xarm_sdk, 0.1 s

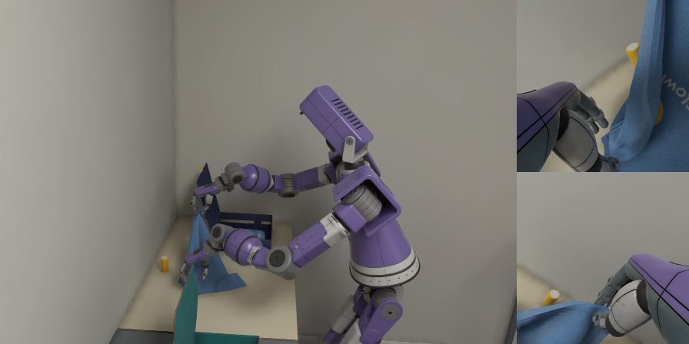R 631 -141 245, 19 1 -98, 98 5 19, 0, tips 16 41 123, 21 57 125, 4 56 125, -12 51 122. L 604 52 63, 0 0 -100, -100 -6 0, 42, tips 15 -18 124, 21 -75 126, 4 -76 125, -12 -76 122. Base. Camera 263 1524 1008, 7 -94 -32, -99 -9 4
right.set_servo_cartesian([630.7, -141.2, 244.8, 169.0, 0.0, 92.6])
right.set_gripper_position(3)
right.move_thumb(15.8, 40.7, 123.2)
right.move_index(21.3, 56.5, 125.2)
right.move_middle(4.4, 55.7, 124.6)
right.move_ring(-12.4, 51.3, 121.7)
left.set_servo_cartesian([604.3, 52.5, 62.9, -179.9, 0.2, -86.8])
left.set_gripper_position(373)
left.move_thumb(14.8, -18.3, 124.3)
left.move_index(21.0, -74.9, 125.5)
left.move_middle(3.6, -75.9, 125.3)
left.move_ring(-12.4, -76.2, 121.7)
base.move(0.0, 0.0, 0.0)

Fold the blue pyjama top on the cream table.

right.set_servo_cartesian([630.6, -141.1, 245.0, 169.0, 0.0, 92.7])
right.set_gripper_position(0)
right.move_thumb(16.0, 51.4, 119.2)
right.move_index(20.6, 48.5, 122.1)
right.move_middle(3.7, 53.3, 123.2)
right.move_ring(-12.4, 52.1, 121.7)
left.set_servo_cartesian([605.7, 48.8, 51.5, -179.8, 0.1, -86.8])
left.set_gripper_position(370)
left.move_thumb(14.6, -17.8, 124.3)
left.move_index(21.1, -75.5, 125.6)
left.move_middle(3.6, -75.4, 125.3)
left.move_ring(-12.4, -76.1, 121.7)
base.move(-0.1, 0.2, 0.0)
